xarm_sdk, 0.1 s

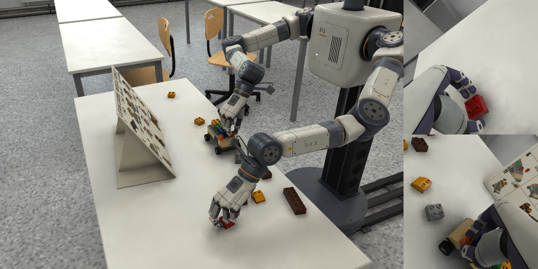R 580 72 830, -1 -1 -100, 94 33 -1, 3, tips 16 34 124, 16 59 125, 6 45 63, -10 43 56, -22 41 51. L 765 391 784, 0 0 -100, -98 -18 0, 43, tips 15 -19 124, 23 -77 125, 6 -76 125, -10 -41 65, -21 -39 59. Base. Camera 1066 959 1455, -32 -78 -53, -92 39 -2
right.set_servo_cartesian([580.0, 71.9, 829.8, -179.5, 0.2, 109.2])
right.set_gripper_position(29)
right.move_thumb(15.8, 33.8, 124.0)
right.move_index(15.7, 59.1, 124.8)
right.move_middle(6.5, 44.9, 63.0)
right.move_ring(-10.0, 42.8, 56.0)
right.move_little(-21.7, 41.4, 50.8)
left.set_servo_cartesian([764.9, 390.8, 783.6, 179.8, -0.1, -79.8])
left.set_gripper_position(379)
left.move_thumb(15.1, -18.5, 124.3)
left.move_index(23.4, -77.1, 125.2)
left.move_middle(6.3, -75.6, 124.7)
left.move_ring(-10.2, -40.7, 65.3)
left.move_little(-21.0, -39.4, 59.0)
base.move(0.0, 0.0, 0.0)

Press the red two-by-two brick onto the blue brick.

right.set_servo_cartesian([579.8, 71.5, 824.3, -179.2, 0.2, 109.2])
right.set_gripper_position(0)
right.move_thumb(17.0, 45.8, 120.4)
right.move_index(17.5, 49.4, 122.3)
right.move_middle(6.4, 45.0, 63.0)
right.move_ring(-10.1, 43.0, 55.8)
right.move_little(-21.0, 40.6, 51.4)
left.set_servo_cartesian([765.6, 391.1, 782.8, 179.7, 0.0, -79.7])
left.set_gripper_position(358)
left.move_thumb(15.2, -18.1, 125.0)
left.move_index(23.4, -76.2, 125.9)
left.move_middle(6.3, -75.5, 125.4)
left.move_ring(-10.2, -40.2, 65.0)
left.move_little(-20.9, -38.9, 58.7)
base.move(-0.2, 0.0, 0.0)
